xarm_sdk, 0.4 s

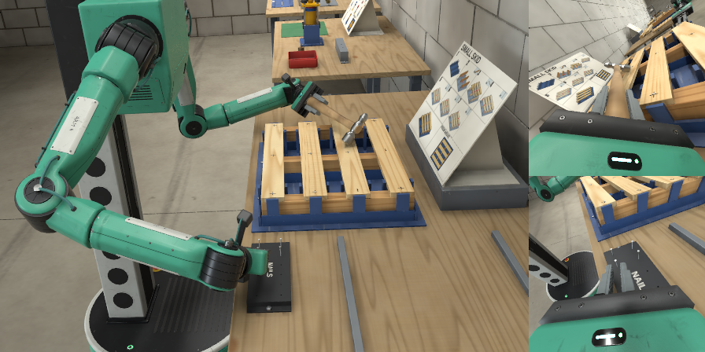R 353 -494 42, 22 86 -46, 97 -25 0, 14. L 539 200 127, 41 -91 2, -62 -29 -73, 32. Base. Camera 449 -1526 749, -5 89 -45, 100 3 -6
right.set_servo_cartesian([352.8, -493.7, 42.5, -179.5, -62.6, 75.2])
right.set_gripper_position(107)
left.set_servo_cartesian([538.9, 199.6, 126.9, -88.3, -43.0, -157.1])
left.set_gripper_position(246)
base.move(0.0, 0.0, 0.0)

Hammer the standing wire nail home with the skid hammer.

right.set_servo_cartesian([352.5, -493.5, 42.7, -179.5, -62.6, 75.2])
left.set_servo_cartesian([525.1, 192.7, 133.2, -88.4, -24.8, -156.6])
left.set_gripper_position(167)
